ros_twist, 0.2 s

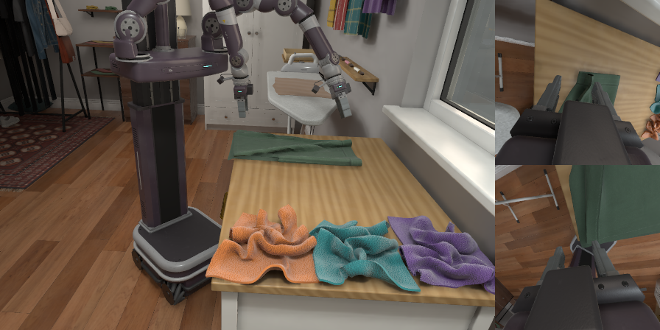R 249 185 258, -3 18 -98, 62 -77 -16, 55. L 580 435 281, 50 0 -87, 61 -71 35, 60. Base. Camera 1277 -770 680, -65 63 -43, 68 73 3

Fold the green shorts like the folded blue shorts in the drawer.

right_twist: {linear: {x: 0.023, y: -0.001, z: -0.013}, angular: {x: -0.04, y: -0.02, z: 0.00}}
right_gripper: {position: 0.055}
left_twist: {linear: {x: 0.011, y: -0.020, z: -0.011}, angular: {x: 0.07, y: 0.04, z: -0.04}}
left_gripper: {position: 0.057}
cmd_vel: {linear: {x: 0.000, y: 0.000}, angular: {z: 0.00}}
